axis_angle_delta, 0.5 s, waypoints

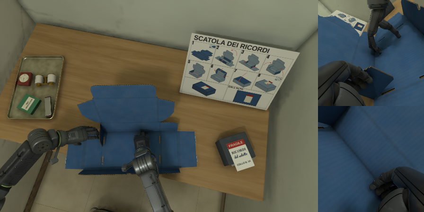R 620 -86 794, 1 0 -100, 88 48 1, 70, tips 12 -2 105, 18 81 105, 3 80 105, -10 81 102, -24 81 89. L 578 127 842, 10 -14 -99, -58 80 -17, 74, tips 12 4 104, 18 -82 105, 3 -82 105, -11 -83 103, -23 -82 89. Base. Camera 495 -219 1769, 32 10 -94, 27 -96 -1

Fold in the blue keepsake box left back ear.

right position: -0.1 -0.1 -0.6; rotation: 0.81 -0.49 -0.32 0.2; gripper: 7.1; thumb: 0.1 0.0 0.0; index: 0.0 0.0 0.0; middle: 0.0 0.2 0.1; ring: 0.0 0.1 0.0; little: 0.0 0.0 0.0
left position: 1.6 -6.2 -1.0; rotation: -0.01 0.00 1.00 22.9; gripper: 7.5; thumb: 0.0 0.0 0.0; index: 0.0 -0.1 0.0; middle: 0.0 -0.2 0.0; ring: 0.0 0.1 0.0; little: 0.0 -0.1 -0.1
base: 0.0 0.0 0.0
